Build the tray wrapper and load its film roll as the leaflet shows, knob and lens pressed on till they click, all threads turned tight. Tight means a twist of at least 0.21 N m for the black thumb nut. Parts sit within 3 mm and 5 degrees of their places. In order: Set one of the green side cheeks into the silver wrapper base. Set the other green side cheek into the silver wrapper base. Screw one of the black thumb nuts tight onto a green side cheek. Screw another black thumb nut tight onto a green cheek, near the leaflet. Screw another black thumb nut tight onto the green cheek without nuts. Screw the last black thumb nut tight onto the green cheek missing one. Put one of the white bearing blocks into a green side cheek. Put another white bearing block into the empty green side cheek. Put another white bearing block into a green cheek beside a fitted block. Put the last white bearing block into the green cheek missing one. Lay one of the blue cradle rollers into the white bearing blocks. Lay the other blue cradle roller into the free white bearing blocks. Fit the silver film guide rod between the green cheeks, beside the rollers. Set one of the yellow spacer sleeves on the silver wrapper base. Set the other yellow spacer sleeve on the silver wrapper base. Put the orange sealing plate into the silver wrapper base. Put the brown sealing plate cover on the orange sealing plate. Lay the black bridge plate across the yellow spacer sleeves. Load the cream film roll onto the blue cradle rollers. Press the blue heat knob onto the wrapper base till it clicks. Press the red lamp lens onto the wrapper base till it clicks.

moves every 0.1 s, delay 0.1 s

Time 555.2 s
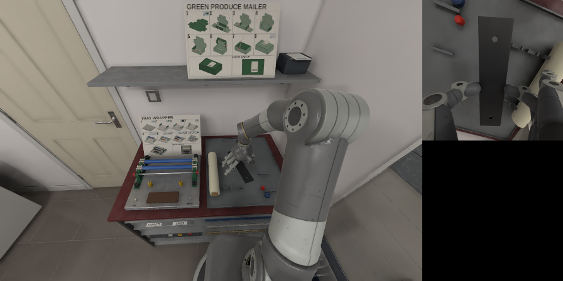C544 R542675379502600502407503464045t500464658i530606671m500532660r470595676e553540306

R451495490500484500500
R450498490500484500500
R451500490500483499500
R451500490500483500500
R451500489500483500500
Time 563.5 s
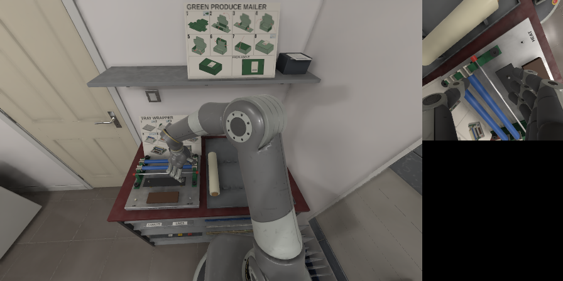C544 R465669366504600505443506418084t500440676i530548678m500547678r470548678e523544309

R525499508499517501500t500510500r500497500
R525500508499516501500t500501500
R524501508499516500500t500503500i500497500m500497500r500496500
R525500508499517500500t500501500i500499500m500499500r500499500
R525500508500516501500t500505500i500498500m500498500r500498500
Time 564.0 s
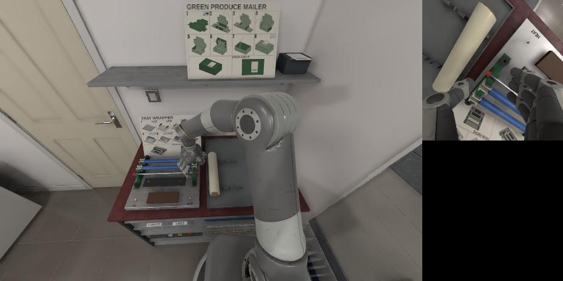C544 R478669370503600502419504441073t500448676i530545678m500544678r470544678e528542308

R526501508500516501500t500503500i500501500m500501500r500501500
R527503508499516501500t500503500i500499500m500499500r500499500
R527504509499516501500i500501500m500501500r500501500
R528504509500516501500
R527505509500516501500
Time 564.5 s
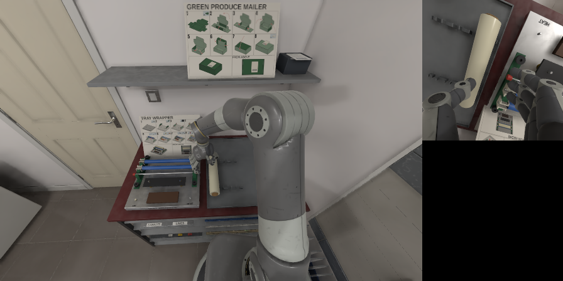C544 R493670375501600500405501469069t500452676i530544678m500544678r470544678e533541308

R526508508500515500500
R522511507500513500500
R516512505500510500500
R508513502500507500500
R503510501
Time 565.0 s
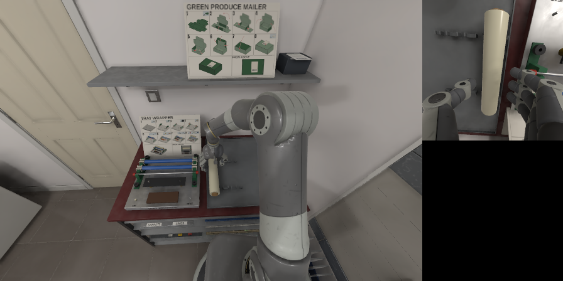C544 R505676379500600500400500493069t500452676i530545678m500545678r470545678e536542310

R501504500500501500500
hold
R500500500
hold
R499503499
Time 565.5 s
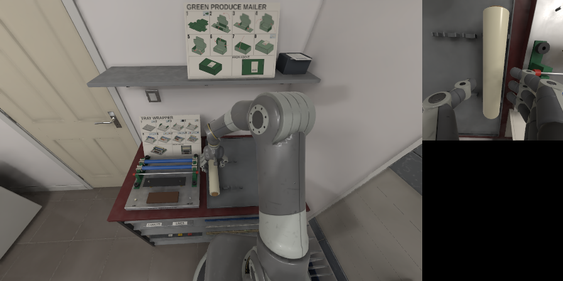C544 R505678379500600500400500496069t500452676i530545678m500545678r470545678e536543312

R499508497501499501500
R499514497
R499519499
R499522500
R500521499
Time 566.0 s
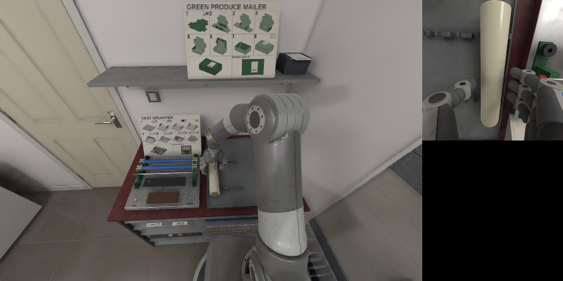C544 R504685378500600501400500495069t500452676i530545678m500545678r470545678e536545314

R500517499500500500500
R500512500
R500507500
hold
R501501500
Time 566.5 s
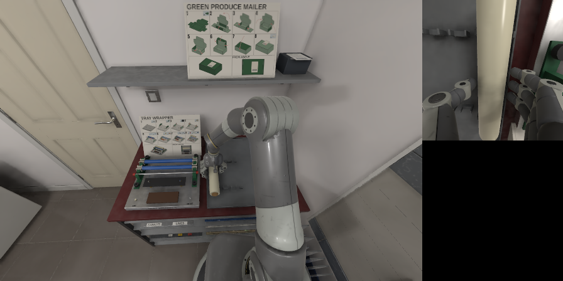C544 R504692378500600500400500495069t500452676i530545678m500545678r470545678e535549319

hold
R500500500t500508500i500492500m500492500r500492500
Rt500502500i500499500m500499500r500499500
Rt500507499i500497500m500497500r500497500
Rt500505500i500495500m500495500r500495500
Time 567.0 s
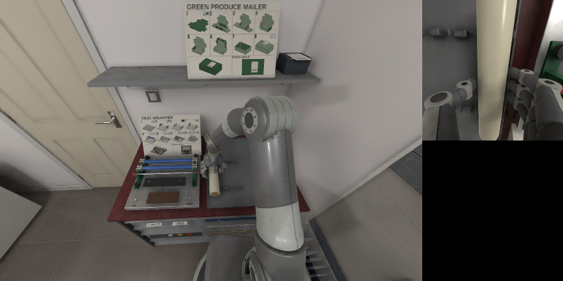C544 R504692378500600500400500495062t500456676i530542678m500541678r470541678e535549319

Rt500505500i500495500m500495500r500495500
Rt500499500i500495500m500495500r500495500
Rt500501500i500499500m500499500r500499500
Rt500507498i500497499m500498499r500497499
Rt500514497i500495499m500495499r500495499
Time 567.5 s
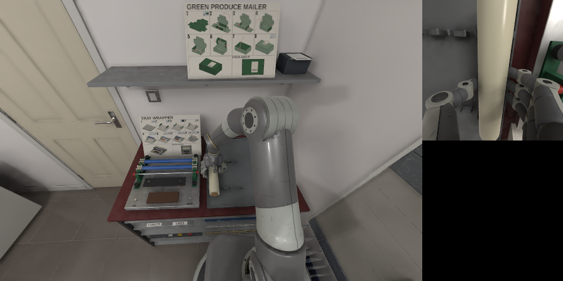C544 R504692378500600500400500495055t500459676i530537678m500537678r470537678e535549319

Rt500517496i500492498m500493498r500492498
Rm500492499
Ri500491499m500491499r500491499
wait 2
R500490500i500492498r500491498
R500479500500501500500
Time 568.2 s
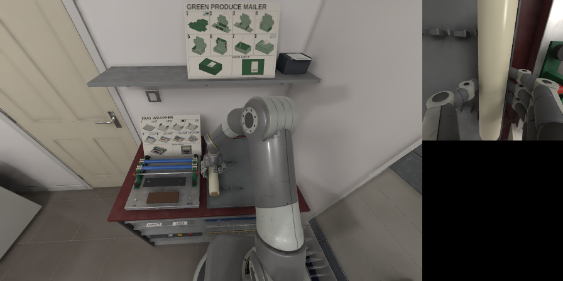C544 R504692378500600500400500495052t500461675i530537678m500537678r470537678e535549319

R499469500500504500500
R496464500500509500500
R490464501500513500500
R483467502500516500500
R477473503500518500500
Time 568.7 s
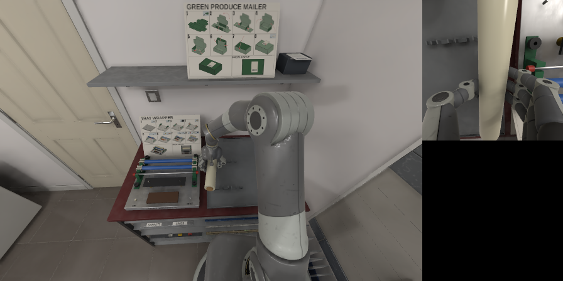C544 R501675378500600501401499511052t500461675i530537678m500537678r470537678e535543310

R474479503500518500500
R473485503500518500500
R472488503500518500500
R471491503500518500500
R471493503500517500500
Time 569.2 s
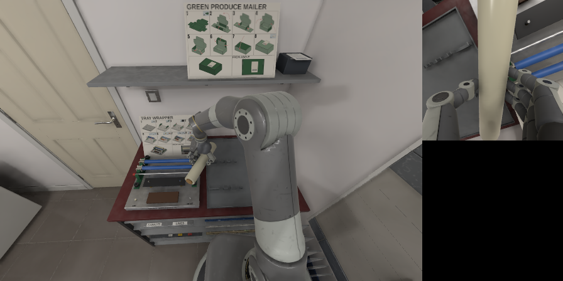C544 R486666380500600501411500545052t500461675i530537678m500537678r470537678e528542307

R471495503500517500500
R472496503500517500500
R471497503500517501500
R471497503501518501500
R472498503501518500500
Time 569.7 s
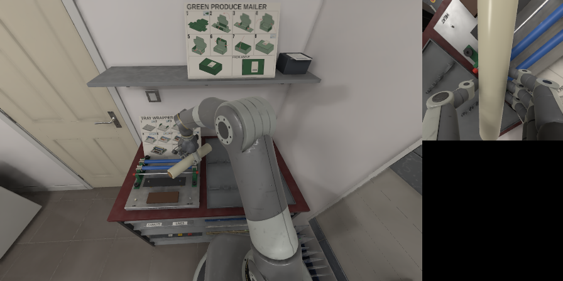C544 R470665382500600500431500572052t500461675i530537678m500537678r470537678e519546310

R471498503500517500500
R471499503500517500500
R470499504501517500500
R470499503501518501500
R469500503500518501500
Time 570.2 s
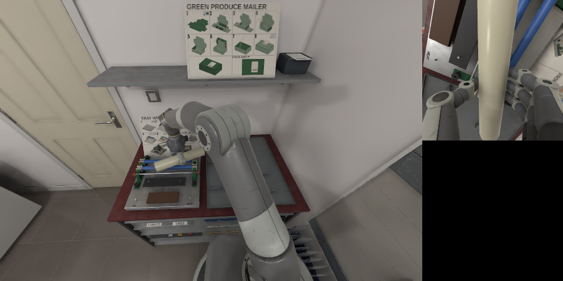C544 R454665384501600501460500592052t500461675i530537678m500537678r470537678e508552312

R468501504500517500500
R467503503500516500500
R471504502501514501500
R477506502501512501500
R486508502501508500500
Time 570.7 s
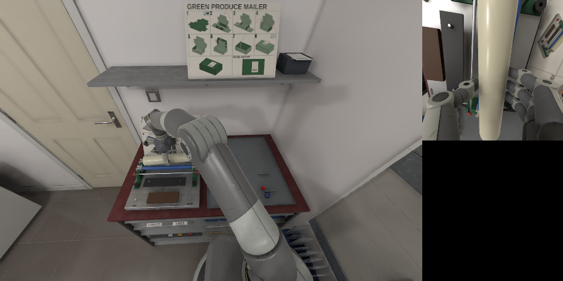C544 R437668385500600500490500599052t500461675i530537678m500537678r470537678e496561314

R493510501500504500500
R498505500
hold
R501497500
hold
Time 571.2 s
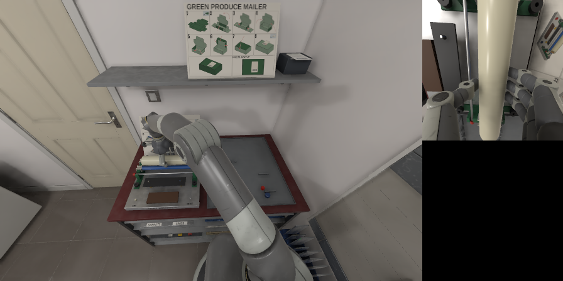C544 R433671386500600500496500600052t500461675i530537678m500537678r470537678e492566315

hold
R500498499500501500500
hold
R500501500
R500503500
R500503500
